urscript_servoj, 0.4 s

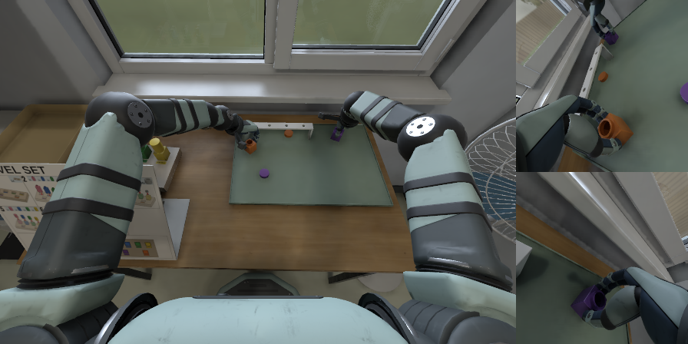R joints 98 19 39 50 40 0 -19, 692 -317 805, 0 -1 -100, 88 -47 1, 34, tips 13 14 105, 20 61 106, 6 60 106, -8 34 56. L joints 106 3 26 66 0 -14 -46, 632 29 807, 0 0 -100, -71 71 0, 34, tips 13 -14 105, 20 -60 106, 5 -60 105, -9 -34 55. Torso joints 679. Base. Head 0 57. Camera 126 -1 1398, 54 0 -84, 0 -100 0
servoj([1.7152, 0.3369, 0.6741, 0.8680, 0.6965, -0.0077, -0.3295]) # right
rq_move(148) # right
set_thumb([0.013, 0.014, 0.105]) # right
set_index([0.020, 0.061, 0.106]) # right
set_middle([0.006, 0.060, 0.106]) # right
set_ring([-0.008, 0.034, 0.056]) # right
servoj([1.8474, 0.0452, 0.4566, 1.1581, 0.0029, -0.2377, -0.8091]) # left
rq_move(148) # left
set_thumb([0.013, -0.014, 0.105]) # left
set_index([0.020, -0.060, 0.106]) # left
set_middle([0.005, -0.060, 0.105]) # left
set_ring([-0.009, -0.034, 0.055]) # left
set_torso([0.679])
set_base([0.000, 0.000, 0.0000])
set_head([-0.0001, 1.0002])

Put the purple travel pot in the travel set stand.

servoj([1.7875, 0.3575, 0.6753, 0.9334, 0.7282, -0.0142, -0.3331]) # right
rq_move(204) # right
set_thumb([0.015, 0.037, 0.100]) # right
set_index([0.019, 0.051, 0.104]) # right
set_middle([0.005, 0.049, 0.102]) # right
set_ring([-0.008, 0.034, 0.054]) # right
servoj([1.9200, 0.0581, 0.4633, 1.2166, 0.0210, -0.2475, -0.7879]) # left
rq_move(204) # left
set_thumb([0.015, -0.037, 0.099]) # left
set_index([0.019, -0.051, 0.104]) # left
set_middle([0.005, -0.052, 0.103]) # left
set_ring([-0.009, -0.034, 0.053]) # left
set_base([0.000, 0.000, -0.0004])
